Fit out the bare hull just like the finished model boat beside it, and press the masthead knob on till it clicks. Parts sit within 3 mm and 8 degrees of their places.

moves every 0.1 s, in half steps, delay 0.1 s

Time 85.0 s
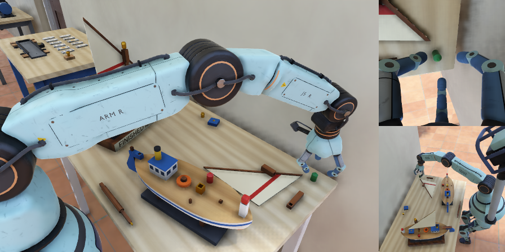C534 R597637396518597516596480517057t500464647i531518647m468518647e508545360

hold
hold
R500518500t500505500i496497500m504498500
R499534498t500512500i489494500m510494500
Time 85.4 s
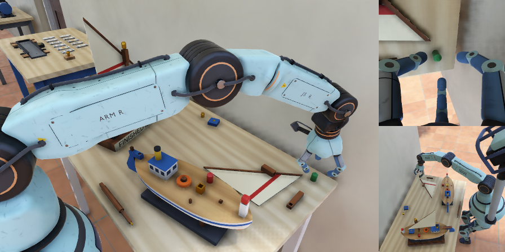C534 R597637396518597516596479517057t500464647i531518647m468518647e508545360

R499542498t500512500i489494500m510494500
R499538498t500512500i489494500m510494500
R500526500t500512500i489493500m511494500
R500512500t500512500i489493500m511494500
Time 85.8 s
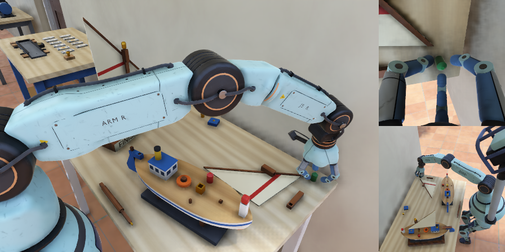C534 R597645395518597516596479517031t500478647i520512647m479512647e509550361

R500504500t500505500i495497500m511494500
Rt500505500i494497499m505497500
Rt500503498i495497497m504498497
Rt500509496i488494494m509495494
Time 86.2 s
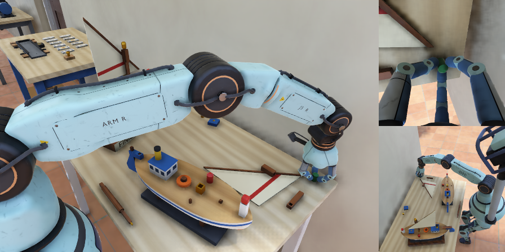C534 R597646395518597516596479517015t500485647i514507648m486508648e510551361

Rt500513493i483491489m515491490
Rt500513493i482490489m517490490
hold
Ri484491491
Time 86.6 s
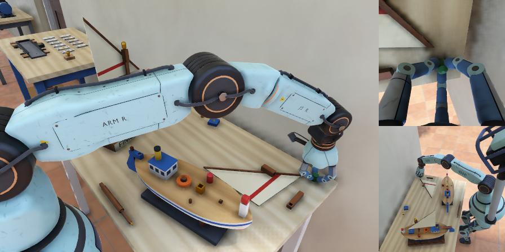C534 R597646395518597516596479517012t500487646i512507646m486508646e510551361

hold
hold
R500478500500502497500
R497454500501506494500
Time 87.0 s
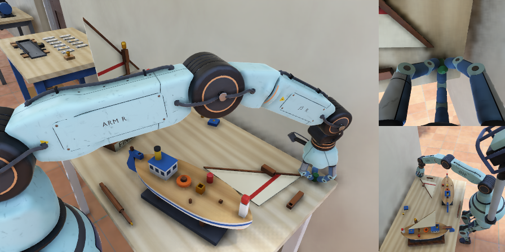C534 R597646395518597516596479516012t500487646i512507646m486508646e510551361

R489432495502514489500
R480424492504520482500
R466422487505526477500
R453428482509528474500
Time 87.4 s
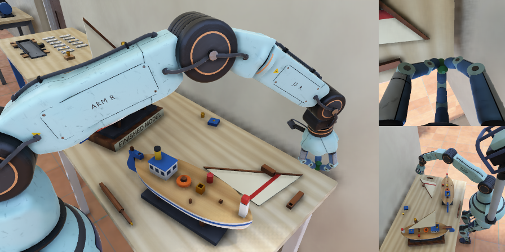C534 R595631394531594516595468504012t500487646i512507646m486508646e505533361

R442438478516530474500
R435446475520530476500
R448466478516522484500
R465482486510512490500
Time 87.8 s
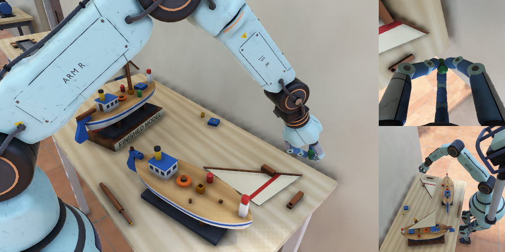C534 R583617390551584517585452480012t500487646i512507646m486508646e491508358

R477490492509508496500
R480490490508510497500
R480490485507510495500
R479490488507508495500
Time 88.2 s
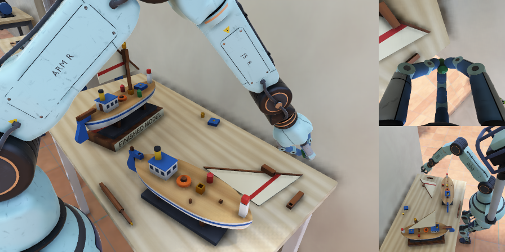C534 R578614387556581518581450470012t500487646i512507646m486508646e485501357

R477490492509508496500
R476488490511508495500
R452482478523516494500
R423472464535528494500
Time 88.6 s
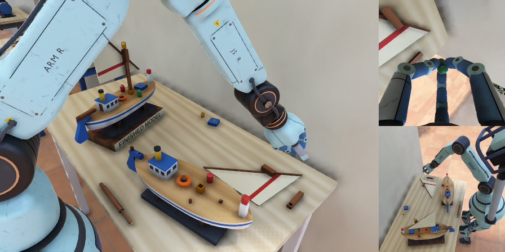C534 R573612385561577520577449461012t500487646i512507646m486508646e482497356

R405468460543534501500
R404472458541536510500
R404478458539538516500
R404480458534538523500
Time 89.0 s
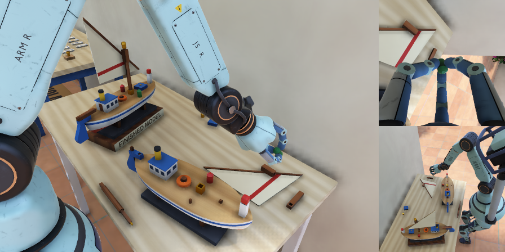C534 R553605377565571526564467430012t500487646i512507646m486508646e470487350

R401484458528538529500
R401488458520540535500
R400492456510542537500
R404498458500538537500
